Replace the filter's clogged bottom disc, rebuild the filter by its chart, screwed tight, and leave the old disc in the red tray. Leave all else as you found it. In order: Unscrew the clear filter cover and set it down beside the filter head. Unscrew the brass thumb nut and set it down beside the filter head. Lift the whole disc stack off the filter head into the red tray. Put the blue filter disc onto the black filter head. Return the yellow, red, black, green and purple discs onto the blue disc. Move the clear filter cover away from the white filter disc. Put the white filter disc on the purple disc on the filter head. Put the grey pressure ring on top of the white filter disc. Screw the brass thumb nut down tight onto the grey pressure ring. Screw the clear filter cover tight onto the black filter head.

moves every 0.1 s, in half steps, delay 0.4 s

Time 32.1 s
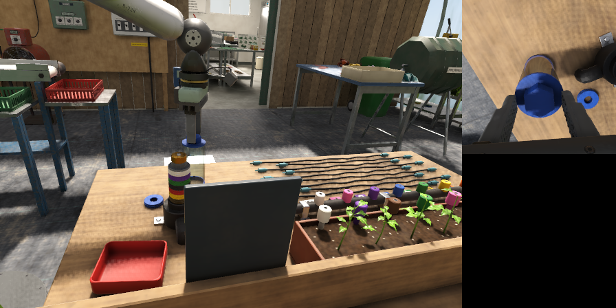C525 R480562411500600500490500400051e394475405

R497486455500554500500
R496490451500562500500
R495492448500566500500
R495490446500566500500
R495490446500566500500
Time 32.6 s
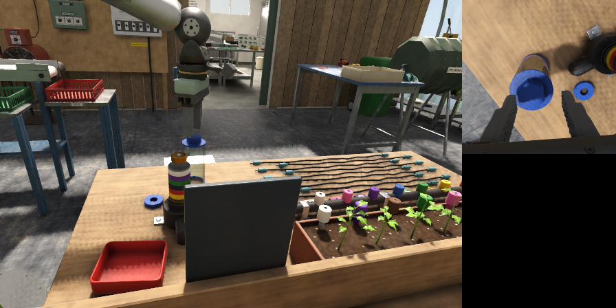C525 R480557407500600500474500403051e393472404

R495492446500566500500
R495492446500566500500
R495490446500566500500
R496490449500566500500
R496492451498564499500
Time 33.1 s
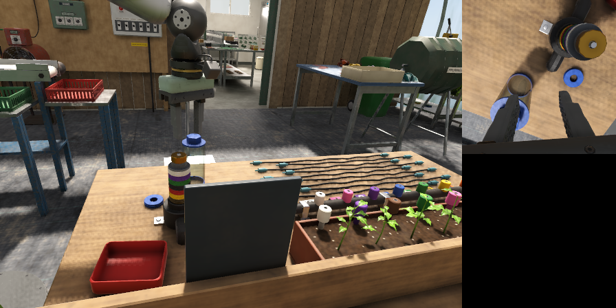C525 R478554391500600500419500441045e392470400

R496506457498554499500
R498520466500542500500
R499530481500524500500
R500534494
R498524499
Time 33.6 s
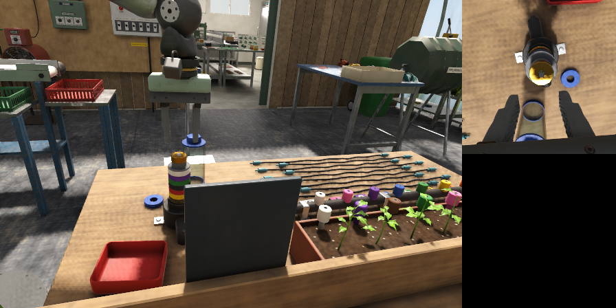C525 R477552377500600500400500498045e392470397

R500508500
hold
hold
R500500500500500500460
R500500500500500500460
